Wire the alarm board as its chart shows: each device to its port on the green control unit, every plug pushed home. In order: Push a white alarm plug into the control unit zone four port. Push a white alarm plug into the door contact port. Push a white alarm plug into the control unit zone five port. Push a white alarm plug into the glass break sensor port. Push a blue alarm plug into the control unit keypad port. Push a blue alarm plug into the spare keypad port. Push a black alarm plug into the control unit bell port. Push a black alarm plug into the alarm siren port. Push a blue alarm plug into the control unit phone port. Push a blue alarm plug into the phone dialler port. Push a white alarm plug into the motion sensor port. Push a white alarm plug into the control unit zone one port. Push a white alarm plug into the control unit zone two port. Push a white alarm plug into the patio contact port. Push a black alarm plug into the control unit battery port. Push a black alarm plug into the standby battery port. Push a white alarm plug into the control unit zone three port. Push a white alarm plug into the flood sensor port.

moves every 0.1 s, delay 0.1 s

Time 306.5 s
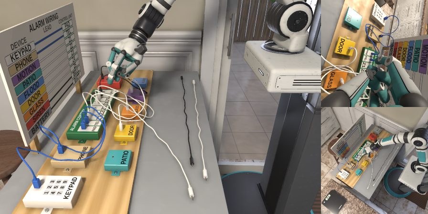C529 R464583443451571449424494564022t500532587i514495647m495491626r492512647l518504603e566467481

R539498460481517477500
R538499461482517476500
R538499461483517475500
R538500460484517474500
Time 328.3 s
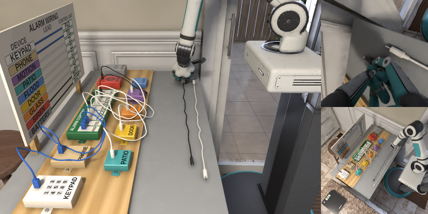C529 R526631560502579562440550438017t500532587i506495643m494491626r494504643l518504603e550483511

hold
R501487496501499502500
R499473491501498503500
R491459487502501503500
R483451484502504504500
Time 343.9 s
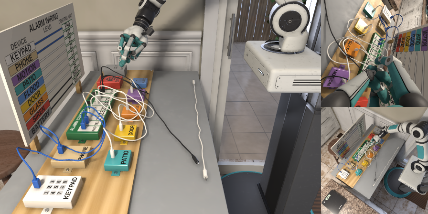C529 R467583483464569437412496547022t500532588i514495646m494491626r491512647l518504603e560472502

R541499451488519471500
R542499450490519472500
R542499449491520472500
R542500450492519471500
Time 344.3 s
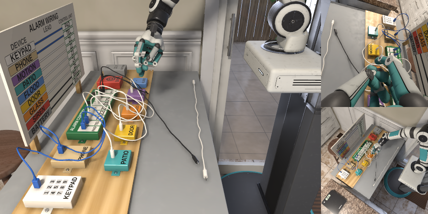C529 R485583461474572435438539568022t500532588i514495646m494491626r491512647l518504603e570465492

R541503451494518471500
R539514453496517471500
R536526456497516470500
R531539462499516469500
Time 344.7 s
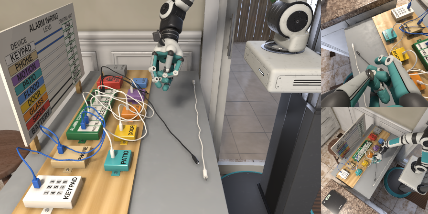C529 R503588439489575435481563576022t500532588i514495646m494491626r491512647l518504603e576462484

R526548468502516469500
R524551471504514472500
R523550473505512476500
R520542477504506483500
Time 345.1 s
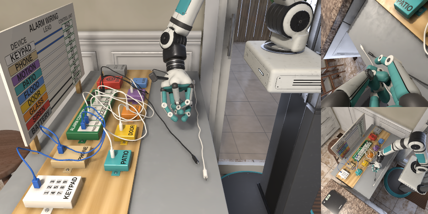C529 R515609425509579439527557578022t500532588i514495646m494491626r491512647l518504603e561470476

R516531484503501490500
R509518491502499495500
R504507497
R502501500
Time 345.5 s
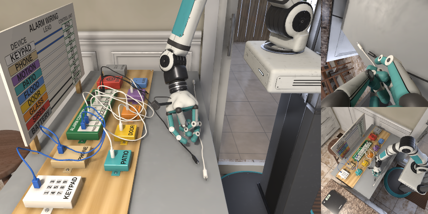C529 R521622418519579442536549579022t500532587i514495646m494491626r491512647l518504603e551480468

hold
hold
hold
R501502498
R502506495499499500500
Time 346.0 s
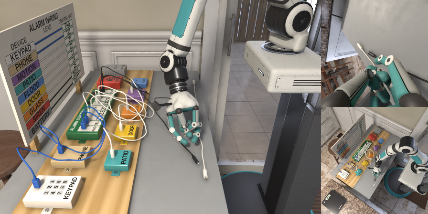C529 R521622418519579442536549579022t500532588i514495646m494491626r491512647l518504603e551480467

R503510493
R503511491
R502509492
R502507494
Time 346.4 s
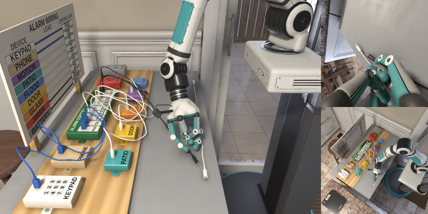C529 R522627413520579442535550579022t500532588i514495646m494491626r491512647l518504603e548484464

R503507496
R503506498
R503505500
R503504501
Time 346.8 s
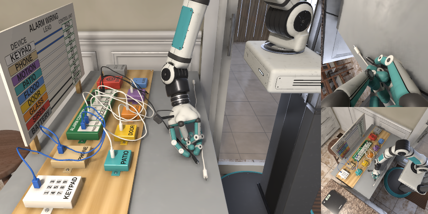C529 R522630412520579442535550579022t500532588i514495646m494491626r491512647l518504603e546486462

R502502501500499500500
Ri500501501r501501501
Ri501503502r501503502
Ri501504502r502505502
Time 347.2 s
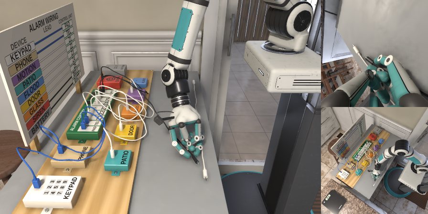C529 R523631412520579442535550579021t500532587i512494646m494491626r491510646l518504603e546487462

Ri493506499r508494498
Ri484507490r512487490
Ri487506490r510489490
Ri492505493r507494493
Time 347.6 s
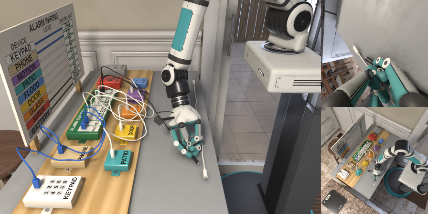C529 R523631412520579442535550579018t500532588i507497645m494491626r495506645l518504603e546487462

R501499501i494506495r507496495
hold
Ri494505496
hold
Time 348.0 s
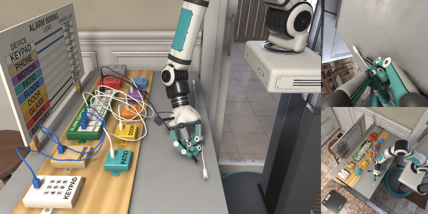C529 R523631412520579442535550579018t500532587i507497645m494491626r495506644l518504603e546487462

hold
hold
Ri485506490r510487489
Ri485506489
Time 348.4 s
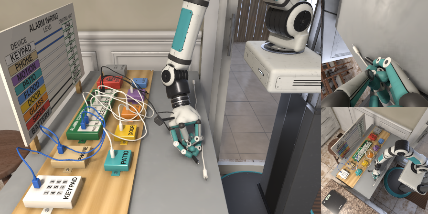C529 R523631412520579442535550579018t500532588i508497645m494491626r495506644l518504603e546487462

hold
Ri487507490r511490490
Ri488508491
Rr511491491
hold
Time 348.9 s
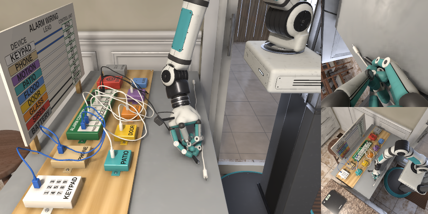C529 R523631412520579442535550579017t500532587i506495644m494491626r494504644l518504603e546487462

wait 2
R500486505500501502500
R497471511499502504500
R493456520500501506500
R488447527502500507500
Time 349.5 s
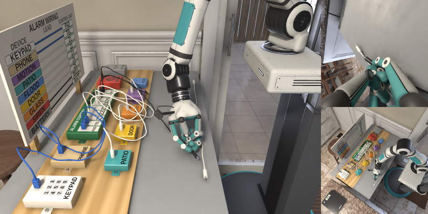C529 R522623415516579441534552579017t500532588i506495644m494491626r494504644l518504603e553478467

R484443531504499509500
R483444533505498510500
R482447534507498511500
R480451537509498510500
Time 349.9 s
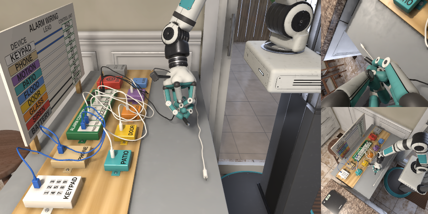C529 R515601427506583445527552581017t500532587i506495644m494491626r494504644l518504603e568466476

R476460543512500509500
R471472550514501507500
R468485554516502504500
R467494556517503502500i490507492
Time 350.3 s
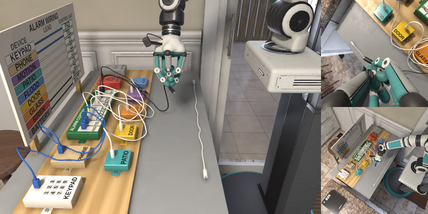C529 R502584449494592462520538590016t500532588i504496643m494491626r495503643l518504603e582460482

R467498557518503501500
R467500557520502501500
R467500557521502502500
R467500556521502503500r510491491
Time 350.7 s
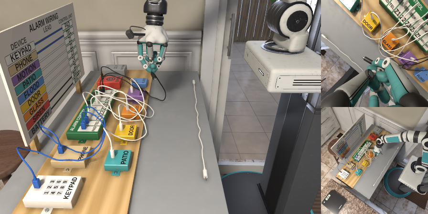C529 R489583471492598485522517596016t500532587i505496643m494491626r495503643l518504603e577461484

R467499556521503503500
R467500557522503503500
R467500557522502503500
R467500556521502504500
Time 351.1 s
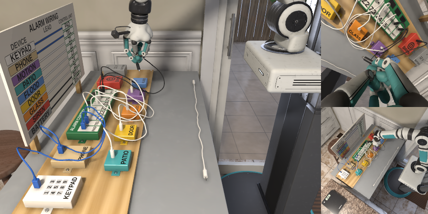C529 R474583497488598516526488596016t500532588i505496643m494491626r495503643l518504603e567466486

R467500556521503505500
R467501557521503506500
R467501557520502506500
R467501557519502506500
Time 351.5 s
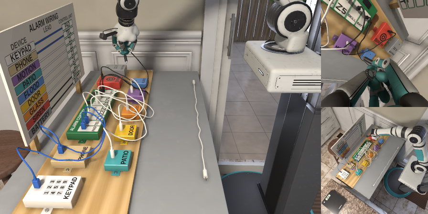C529 R459583522484588544531462587016t500532588i505496643m494491626r495503643l518504603e556473489

R467501556518502507500
R468502556518502508500
R468506556517502508500
R469513554515501508500
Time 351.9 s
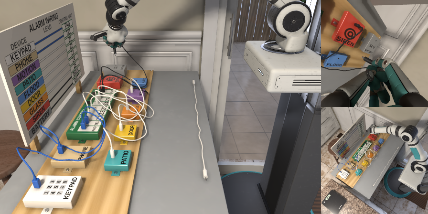C529 R444583547478572566538444573016t500532588i505496643m494491626r495503643l518504603e544484494

R473529546513500505500
R479544536511499502500
R487545524508499501500
R493537513
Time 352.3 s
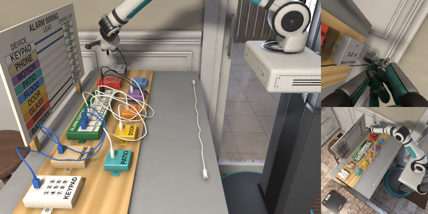C529 R432594568475557579543434561016t500532588i505496643m494491626r495503643l518504603e532503501

R498522506
R500511503501500500500
hold
hold
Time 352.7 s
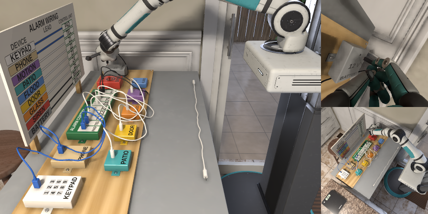C529 R430605572475553581543432559016t500532587i505496643m494491626r495503643l518504603e528513503

hold
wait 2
R501500500
hold
hold
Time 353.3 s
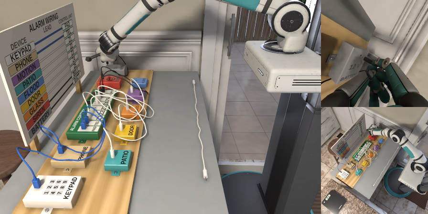C529 R430606572475553581543432559016t500532588i505496643m494491626r495503643l518504603e528514503

hold
R501501503498500501500
R502503506497500502500
R502505506
R502505503499499500500
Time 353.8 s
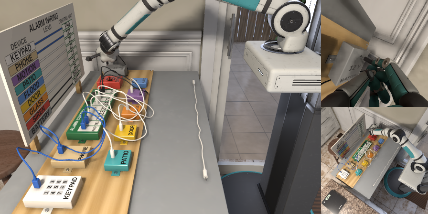C529 R430607573474555579544433560016t500532588i505496643m494491626r495503643l518504603e528514504

R502504499498499499500
R502502497495500499500
R502502497492500498500
R503502499490500497500
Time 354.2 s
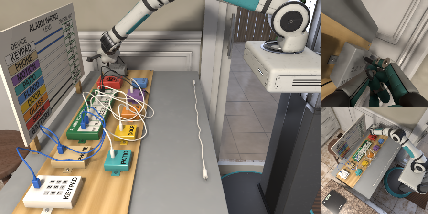C529 R430609573474558577543436563016t500532588i505497643m494491626r496504643l518504603e528514505

R502502500487500496500
R501502501486499495500
R501502501490499497500
hold
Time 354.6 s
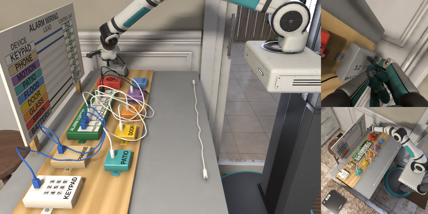C529 R431609573477572566539445574016t500532588i507499644m494491626r497506644l518504603e530512508

hold
R503504499
R503506498
R503508498
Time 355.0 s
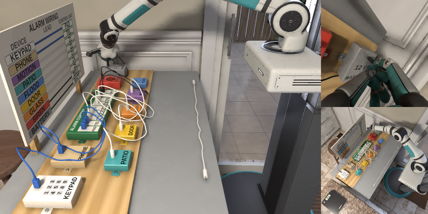C529 R431609572477574563539447575017t500532588i507499644m494491626r497506644l518504603e530512508

R503511499
R504512500
R504512500
R503512500
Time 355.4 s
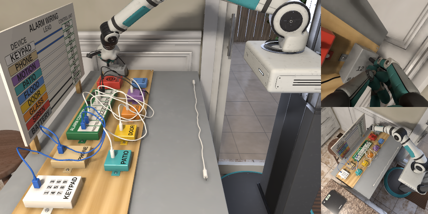C529 R431611572477574564539447575017t500532587i509500645m494491626r499507644l518504603e530513508

R502510501
hold
hold
R502505502
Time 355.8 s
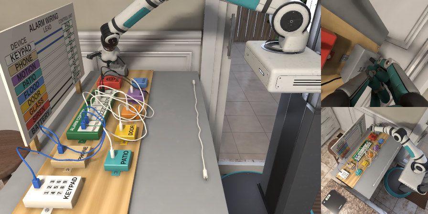C529 R431612571477574564539447575018t500532588i509500645m494491626r499508644l518504603e529514508

R501500503
R501496503
R501494502
Ri488506491
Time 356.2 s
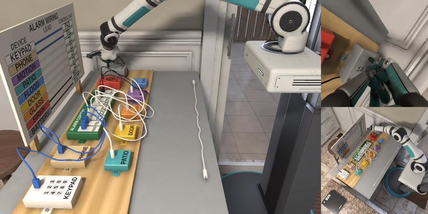C529 R431611572478574563539447576016t500532587i506497644m494491626r496505644l518504603e530513508

Rr510491491
hold
hold
R501497500i508497501r495507501
hold
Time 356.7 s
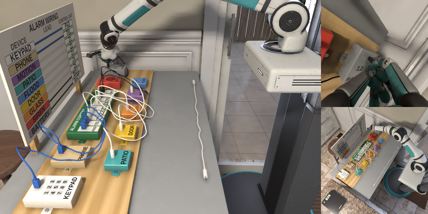C529 R431611572478574563539447576017t500532588i506496644m494491626r495504643l518504603e530512508

Ri508498501r495507501
Ri507498502r496506502
Ri502500502r499502502
Ri500501502r501500502
